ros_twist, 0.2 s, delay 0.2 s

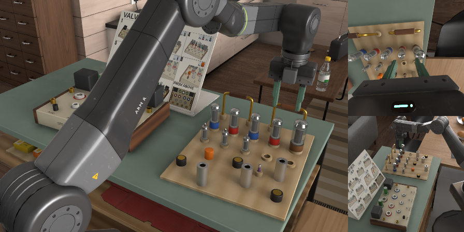R 610 400 150, 0 0 -100, 86 -52 0, 50. Base. Camera 233 -451 610, 7 87 -49, 100 -8 1

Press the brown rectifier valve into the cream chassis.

twist: {linear: {x: 0.047, y: -0.028, z: -0.030}, angular: {x: 0.00, y: 0.03, z: 0.00}}
gripper: {position: 0.050}
cmd_vel: {linear: {x: 0.000, y: 0.000}, angular: {z: 0.00}}
